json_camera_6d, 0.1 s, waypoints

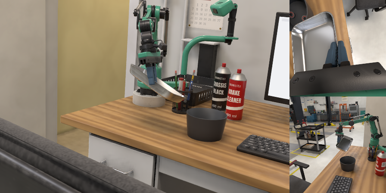R 26 -50 1275, 13 99 0, -61 8 -79, 3. Camera 460, 6 -97 -25
{"arm": {"position": [0.026, -0.050, 1.275], "rotation": [0.782, -0.102, -0.614, -0.609, 0.084, -0.789], "gripper": 0.003}}

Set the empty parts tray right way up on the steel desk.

{"arm": {"position": [-0.096, -0.032, 1.372], "rotation": [0.488, -0.323, -0.811, -0.754, 0.312, -0.578], "gripper": 0.000}}
